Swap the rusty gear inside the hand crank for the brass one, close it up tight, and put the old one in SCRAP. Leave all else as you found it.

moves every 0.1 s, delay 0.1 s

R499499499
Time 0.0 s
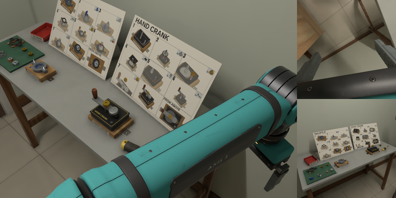C545 R557646339500600500452500588110

B499503500
B496510500
B493519500
B489529500
B485539500
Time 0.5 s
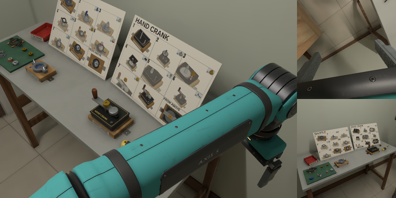C545 R553646342500600500452500588110

B482547500
B480554500
B478559500
B476563500
B475565500
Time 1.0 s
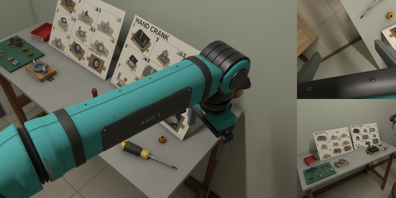C545 R531646361500600500452500588110

B475566500
B476565500
B477563500
B478559500
B480553500
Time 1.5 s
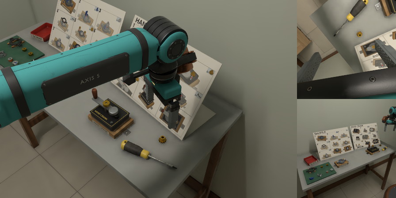C545 R504646385500600500452500588110

B482546500
B485538500
B489529500
B493519500
B497509500
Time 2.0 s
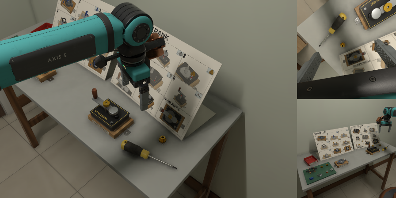C545 R487646400500600500452500588110

hold
hold
hold
hold
R495501504502508498490
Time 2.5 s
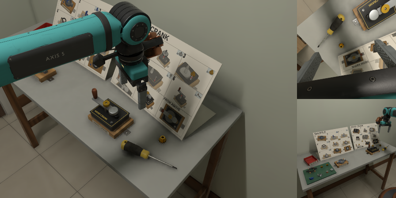C545 R486646400500600500452500588110

R491504509503517497474
R485507516505527495500
R481509520507534495484
R478511523508539496500
R476512524508542497484
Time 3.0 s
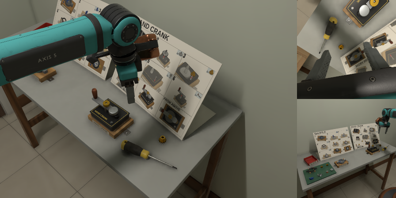C545 R482648405505600504479497598068

R475514524507543499500
R475514524506543501483
R475515523505543502500
R475515523503543504500
R474518523502543505500
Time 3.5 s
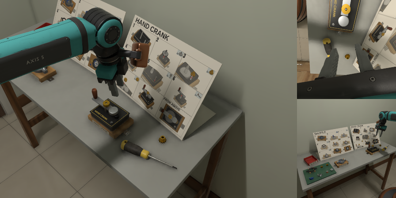C545 R473654414509599508535489593035

R474519523500543507500
R473522522498542507500
R474524521497541508500
R478526517496534507500
R483526512497526506500
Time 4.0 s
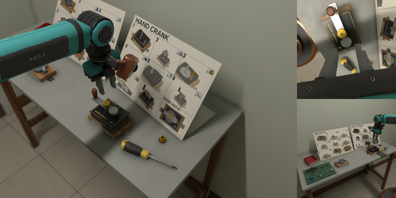C545 R463663423504600503580495560035

R490519507498516504500
R494510503499508502500
hold
hold
hold
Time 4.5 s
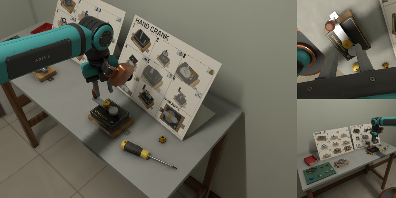C545 R460669426500600500590500544035

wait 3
R499498498
hold
hold
R501509496
R502519495
R502527494
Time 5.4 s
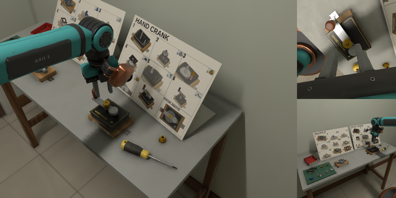C545 R460670425500600500590500544035

R501529495
R500525497
R500520498
R500513499
hold
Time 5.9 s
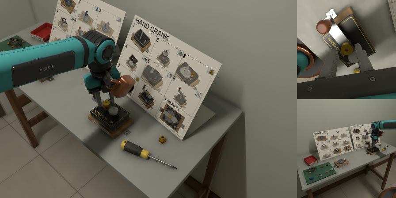C545 R460680424500600500590500544035

hold
hold
hold
R499499499500500500465
hold
hold
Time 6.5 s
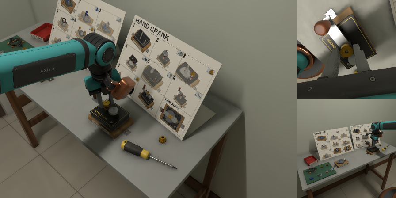C545 R461681424500600500590500544023

hold
R499499499500496500500
R499499499500477500500
R499499499500455500500
R499499499500437500500
R499499499500428500500
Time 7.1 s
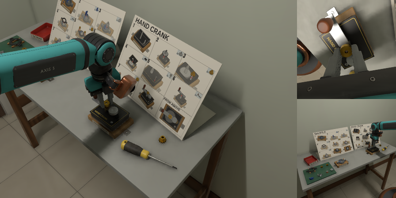C545 R461681424500600500581500559022

R498499499500424500500
R498499498500423500500
R498499498500423500500
R498499498499423500500
R498499498499423500500
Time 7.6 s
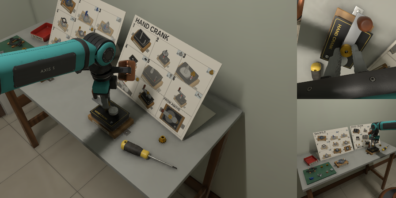C545 R461681424501600500496500600022

R498499498499423500500
R498499498499423501500
R498499497499423501500
R498499497499423501500
R499499497499423500500
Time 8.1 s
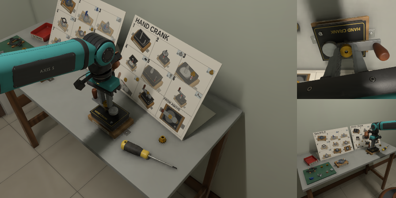C545 R461681425501600501413500549022

R499499497499423500500
R499499497498423500500
R499499497498423500500
R499499497499423500500
R499498497499423500500
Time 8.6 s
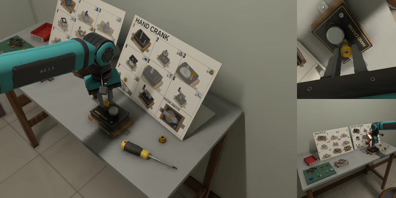C545 R460681425500600501413501451022

R499498497499423500500
R500499497499422500500
R500499498499422500500
R500499498499423499500
R500499498499427499500
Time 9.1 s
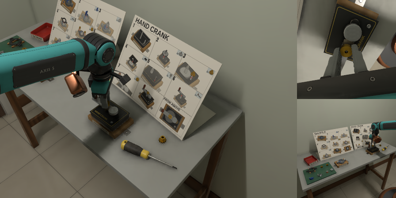C545 R460681424500600501497501400022

R500499498499446499500
R500499498499468499500
hold
hold
hold
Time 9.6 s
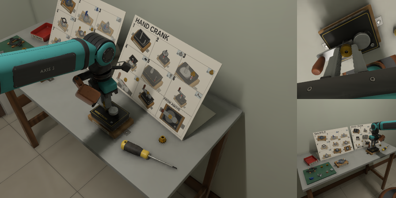C545 R460681424500600500559500420022

hold
R500499498500500500513
hold
hold
hold
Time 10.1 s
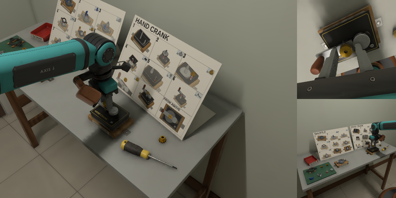C545 R460681424500600500560500420035

R499498500500503499500
R499498500500521499500
R499498500500543500500
R500499499500560500500
R500499499500569500500
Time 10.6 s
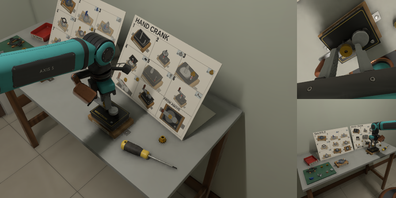C545 R460681424500600500539500408035

R500499499500572500500
R499499499500573500500
R499499499501573500500
R499499499501573500500
R499499499501574500500
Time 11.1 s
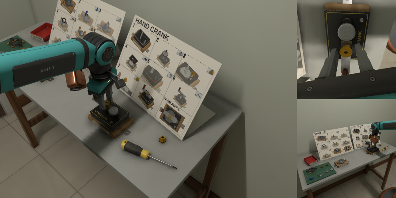C545 R460681424500600500447500415035

R500499499500574500500
R500499499500574500500
R500499499500573500500
R499498499501573499500
R499498499501573499500
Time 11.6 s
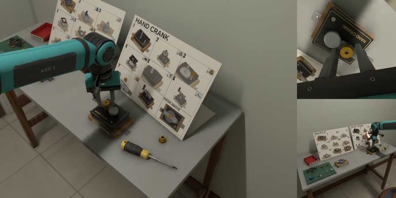C545 R460681424500600499400500497035

R499499499501573499500
R499499499500573500500
R499499499500574500500
R499499499500574500500
R500499499500574499500
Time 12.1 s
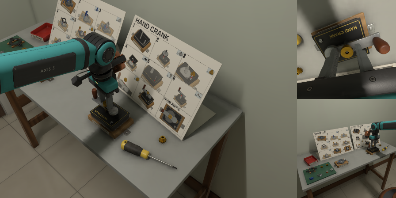C545 R460681424500600500442500582035

R500499499500573499500
R500499500500573499500
R499499500500573499500
R499499499500573500500
R499499499500573500500
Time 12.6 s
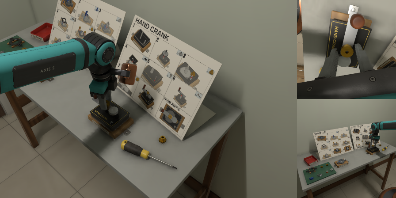C545 R460681424500600500535500593035

R500498499500574500500
R500498499500574500500
R500499499500574500500
R499499499500570500500
R499499499500551500500
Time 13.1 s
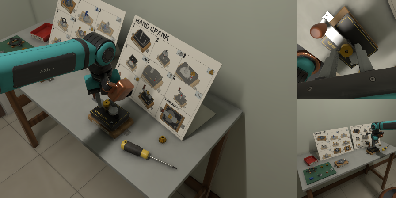C545 R460681424500600500598500522035

R499499500500530500500
hold
R500499500500505500465
hold
R499499499500500500500
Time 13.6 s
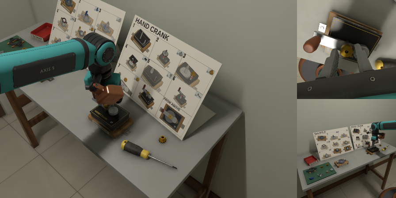C545 R460681424500600500599500486024

hold
R499499499500496500500
R499499499500478500500
R499499499500457500500
R499499499500440500500
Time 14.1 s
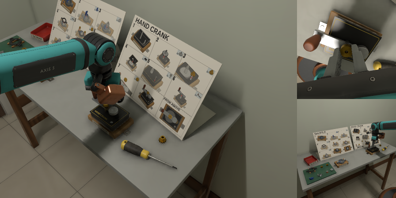C545 R460681424500600500600500497022

R499499499500431500500
R499499499500428500500
R499499499500426500500
R499499499500426500500
R499499498500426500500
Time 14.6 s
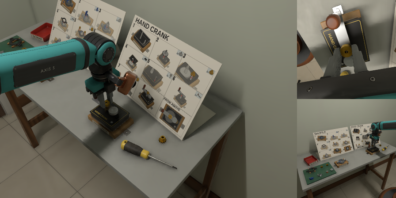C545 R461681424500600500564500577022

R498499498500426500500
R498499498500426500500
R498499498500426500500
R498499498500426500500
R498499498499426500500
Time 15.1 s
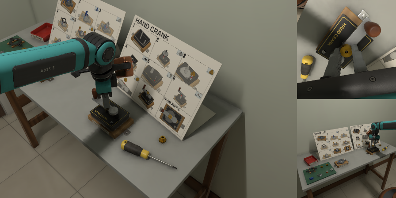C545 R461681425501600500472500596022

R498499498499426500500
R498499498499425501500
R499499498499425501500
R499499497499426501500
R499499497499426500500
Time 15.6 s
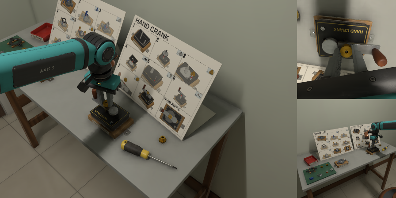C545 R460681425501600501404500530022

R499499497499426500500
R499499497499426500500
R499499497499426500500
R499499497499426500500
R499499497499426500500
